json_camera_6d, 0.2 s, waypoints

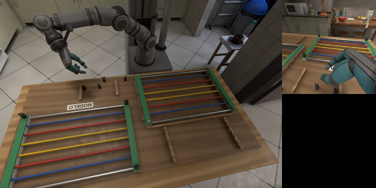R -252 -110 624, 62 38 69, 0 88 -48, 8, tips 12 25 104, 13 53 105, 5 37 63. Base. Camera 612, 6 -57 -82
{"arm": {"position": [-0.252, -0.110, 0.624], "rotation": [0.786, -0.297, -0.542, 0.001, 0.878, -0.479], "gripper": 0.008, "thumb": [0.012, 0.025, 0.104], "index": [0.013, 0.053, 0.105], "middle": [0.005, 0.037, 0.063]}, "base": [0.000, 0.000, 0.000]}

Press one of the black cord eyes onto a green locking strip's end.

{"arm": {"position": [-0.307, -0.094, 0.643], "rotation": [0.735, -0.211, -0.644, -0.167, 0.865, -0.474], "gripper": 0.008, "thumb": [0.012, 0.025, 0.105], "index": [0.012, 0.054, 0.106], "middle": [0.005, 0.036, 0.063]}, "base": [0.000, 0.000, 0.000]}
